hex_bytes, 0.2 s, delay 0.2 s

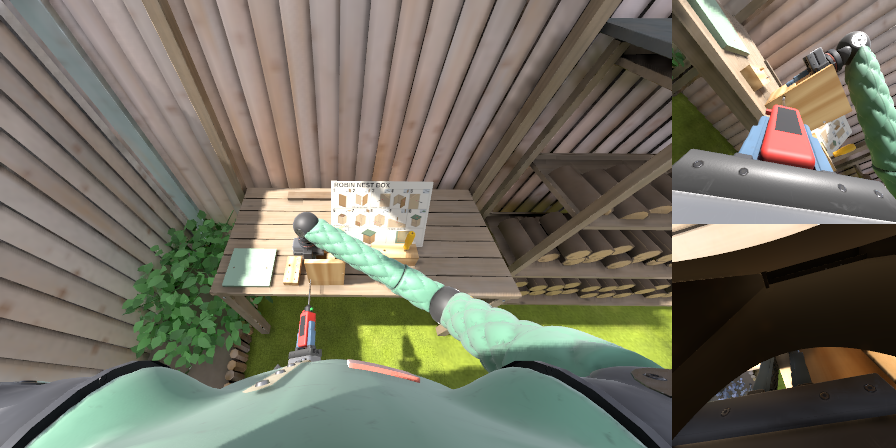R -99 795 426, -1 99 -12, 100 1 0, 16. L -98 822 193, 0 1 100, 71 -71 1, 42. Base. Head 0 52. Camera 1643, 0 79 61, 100 0 0

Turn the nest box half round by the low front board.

7F97F47FB800800800FF3800800800800800800B59800800800800800
